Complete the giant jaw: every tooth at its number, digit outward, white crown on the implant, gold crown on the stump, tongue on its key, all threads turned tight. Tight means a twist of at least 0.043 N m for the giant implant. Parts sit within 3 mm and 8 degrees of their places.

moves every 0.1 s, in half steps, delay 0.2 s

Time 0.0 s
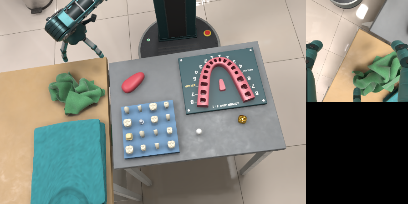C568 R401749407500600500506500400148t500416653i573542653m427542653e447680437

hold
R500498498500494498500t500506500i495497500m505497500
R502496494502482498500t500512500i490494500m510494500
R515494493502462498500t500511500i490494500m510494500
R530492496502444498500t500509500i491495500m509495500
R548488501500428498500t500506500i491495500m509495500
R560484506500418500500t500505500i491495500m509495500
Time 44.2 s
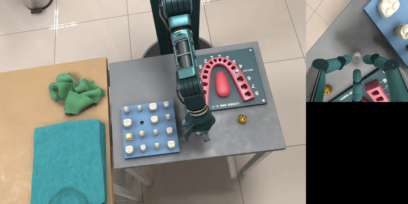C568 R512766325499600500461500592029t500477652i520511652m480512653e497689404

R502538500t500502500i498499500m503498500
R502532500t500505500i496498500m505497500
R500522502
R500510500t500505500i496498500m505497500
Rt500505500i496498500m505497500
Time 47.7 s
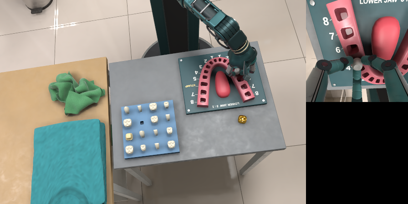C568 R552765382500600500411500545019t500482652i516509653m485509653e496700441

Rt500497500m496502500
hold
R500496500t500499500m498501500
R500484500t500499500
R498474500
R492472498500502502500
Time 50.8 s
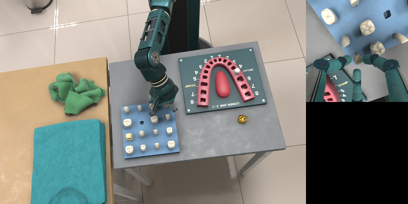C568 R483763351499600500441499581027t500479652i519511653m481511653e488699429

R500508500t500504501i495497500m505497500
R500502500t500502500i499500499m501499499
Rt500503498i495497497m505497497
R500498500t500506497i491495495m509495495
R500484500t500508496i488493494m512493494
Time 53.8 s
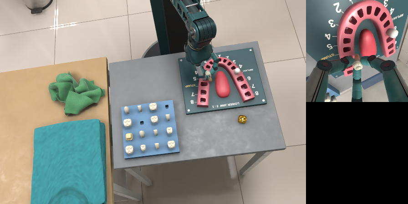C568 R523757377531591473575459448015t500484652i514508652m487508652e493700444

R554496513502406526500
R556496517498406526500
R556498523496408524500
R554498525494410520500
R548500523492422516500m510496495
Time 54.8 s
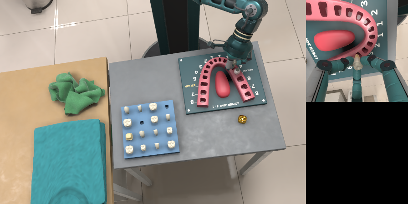C568 R548756386500600501556499583015t500484652i514508652m487508652e504699438

R500500500i489493494m510496495
Ri489493494m510496495
Ri489493494m510496495
R502504498502492502500i489493494m511496495
R502510498504484504500i489493494m511496495
R502518498502488504500i489493494m510496495
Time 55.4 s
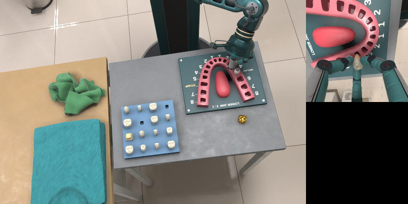C568 R549757387499600500551500586015t500484652i514508652m487508652e503699439

R500524500i489493494m510496495
R500526500i489493494m511496495
R500526502t500506498i491495496m508497497
R500520500t500502499i497498499m503499499
R500512500t500499500i501500500m499500500
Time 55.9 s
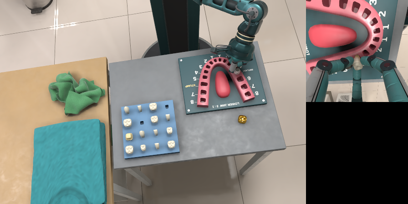C568 R549762387497600501544500590015t500484652i514508652m487508652e504699438

R500506498t500498500i501501500
Rt500498500i501501500m498501500
Rt500497500i502501500m498501500
R502500500t500497500m498501500
hold
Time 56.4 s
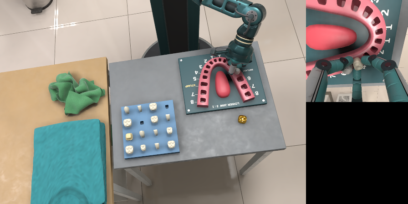C568 R549765387497600501544500590019t500482652i516509653m485509653e504699438

hold
Rt500499500
hold
hold
hold
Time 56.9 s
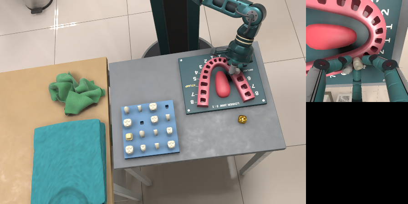C568 R549765387497600501544500590024t500479652i518510653m483510653e504699438

hold
R500484500t500501500
R498468500
R494466498500502500500
R484474494502508500500m499501500
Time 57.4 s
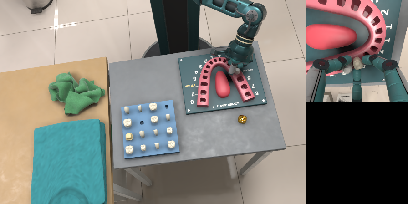C568 R550764387497600501544500590024t500479652i518510653m483510653e504699438

R464486484504526498500i501500500
R442496475504546496500
R416500465504566494500t500499501
R395500457504580494500
R385500454504588492500
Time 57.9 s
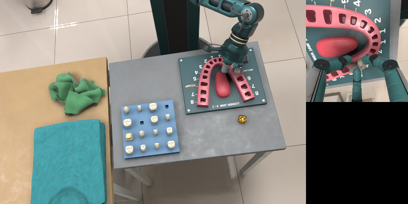C568 R542758384500600504561497579024t500480652i518510653m482510653e502700438

R383500452504590490500
R381500450502592488500
R381500450498592488500
R379500452496594490500
R381500452494594490500
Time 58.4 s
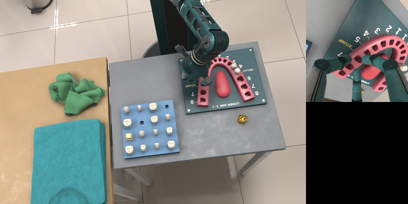C568 R512758371513599502599487510025t500479653i518511653m482510653e497699432

R383500452492594490500
R383500454492594492500
R387500455492596494500
R391500457492598498500
R393500461494600500500
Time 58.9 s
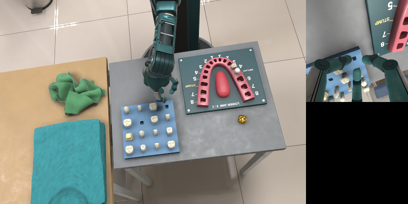C568 R479758357518597481567474431025t500479653i518511653m482510653e489697421

R400500465498600502500
R414498475504592500500
R432498485508580498500
R456502497512560496500
R476506502512540496500
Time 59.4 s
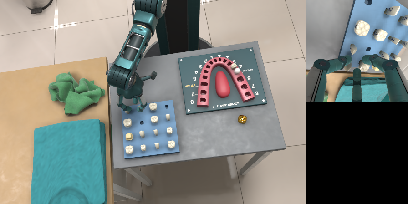C568 R451758347495596472485471405025t500479653i518511653m482510653e476689407

R490504504506520498500
hold
hold
hold
R500508498500500498500
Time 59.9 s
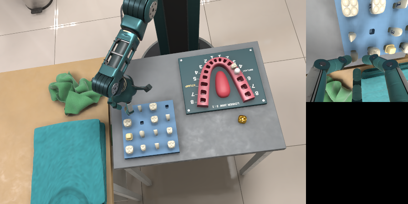C568 R444759347490598482454479414025t500479653i518511653m482510653e470684400

R500516498
R498524498
R500530500t500504500i497498500m503498500
R500526500t500506500i495497500m505497500
R500518500t500506500
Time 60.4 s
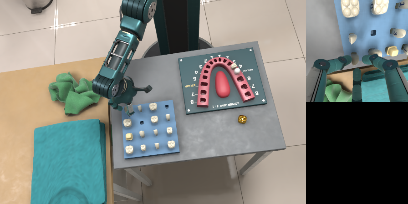C568 R444762347491598482454479414025t500479653i518511653m482510653e469683399

R500508500t500506500i495497500m505497500
Rt500502499i497498499m503498499
R500502500t500505497i493496496m507496496
R500500498t500508495i489494493m511494493
R500486498t500510495i488493493m512493493
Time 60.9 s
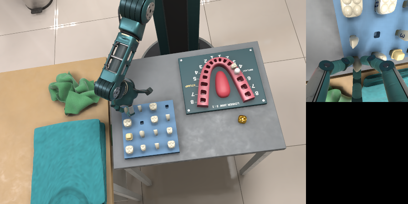C568 R444766347490598481454479414017t500484654i515508654m485508654e468681397

R500468500t500509496
R502460504490502504500
R504458510480506510500
R508456514476508512500
R508454512474510512500
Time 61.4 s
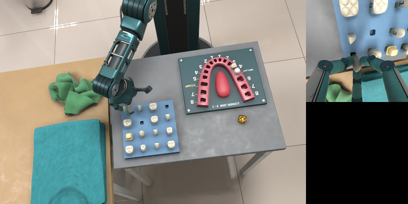C568 R444761346489597479454476415015t500484652i514508652m486508652e470685402

R508446512470512514500
R512442512468516514500
R522460514474518508500
R534482514484518502500
R558494519492524498500
